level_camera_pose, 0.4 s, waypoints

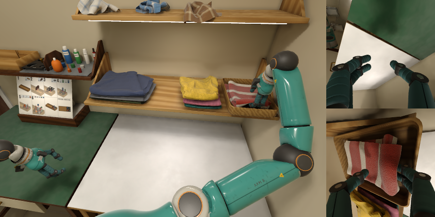R 398 406 623, 8 87 49, -12 50 -86, 55, tips 0 -36 145, 12 34 147, -12 37 146. L -464 636 439, 32 87 37, -41 -23 88, 43, tips 0 30 146, 12 -30 146, -12 -29 146. Base. Camera 1601, -1 60 80, 100 1 0
R600601406508587549488550414055t500500500i500500500m500500500 L384659360532587537459477588043t500500500i500500500m500500500 B500500500

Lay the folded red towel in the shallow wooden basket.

R599600405507587550487550414054m500498500 L384659360531588537459477589043t500501499
